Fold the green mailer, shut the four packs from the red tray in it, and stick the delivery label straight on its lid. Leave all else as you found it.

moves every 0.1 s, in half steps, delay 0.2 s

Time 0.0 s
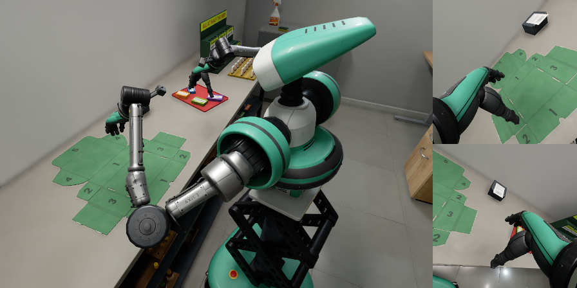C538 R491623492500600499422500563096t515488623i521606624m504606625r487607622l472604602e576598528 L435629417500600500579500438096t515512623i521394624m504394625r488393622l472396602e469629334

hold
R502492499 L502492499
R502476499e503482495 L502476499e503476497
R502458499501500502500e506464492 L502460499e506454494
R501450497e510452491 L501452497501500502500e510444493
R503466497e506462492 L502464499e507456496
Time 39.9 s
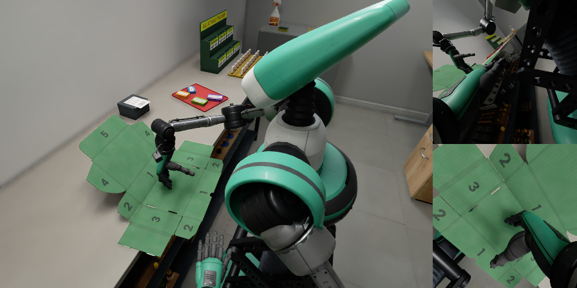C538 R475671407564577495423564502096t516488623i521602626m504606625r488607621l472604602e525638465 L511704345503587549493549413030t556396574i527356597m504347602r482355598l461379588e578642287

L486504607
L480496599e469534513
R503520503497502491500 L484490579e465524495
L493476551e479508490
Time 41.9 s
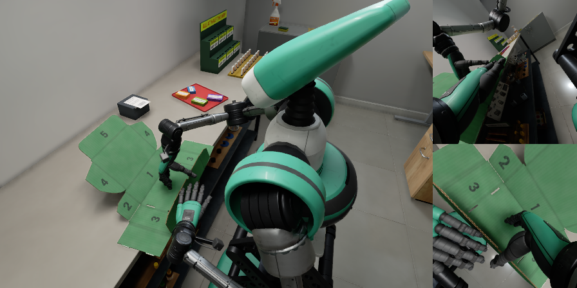C538 R477673407551586495414551503096t516488623i521602626m504607624r488607621l472604602e530636471 L490687380503587549492549413030t556396574i527356597m504347602r482355598l461376580e553661292

R518534502498500518500m501517496 L486512502
R511528500498500504500m501514497 Ll497501502
R504524502499500493500m501508499
Rm501503500 Ll499502503
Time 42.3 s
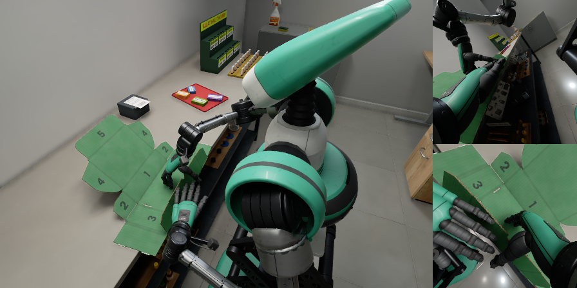C538 R480675407533594496406533503096t515488623i521602626m503620622r488607621l472604602e537638477 L488688381503587549492549413030t556396574i527356597m504347602r482355598l458374579e551662293

Rm502501501 Ll499502503
R501522501m502499502 Ll499502504
Rm502497503 Ll499503504
Rm502495503 Ll500503504
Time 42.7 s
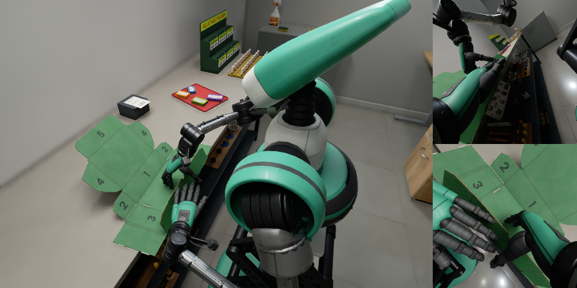C538 R479675407532595496405532503096t515488623i521602625m503618622r488607621l472604602e537638477 L488688381502587549492549413030t556396574i527356597m504347602r482355598l458374580e551662293

Rm502493503 Ll500504505
Rm502491504 Ll500504505
Rm502489504 Ll500505506
Rm502488504 Ll499505506
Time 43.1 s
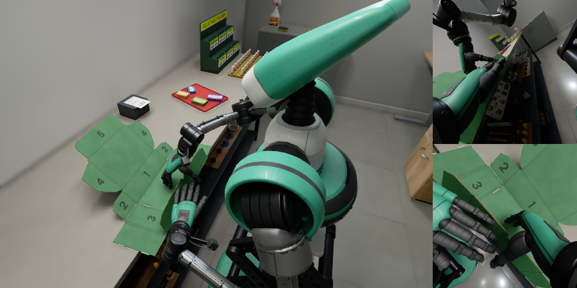C538 R479675407532595496405532503096t515488623i521602625m504616623r488607621l472604602e537638477 L488688381502587549492549413030t556396574i527356597m504347602r482355598l460375583e551662293

Rm501486504
Rm501485504 Ll499504505
Rm501484504 Ll499503503
Rm501482505 Ll498503503
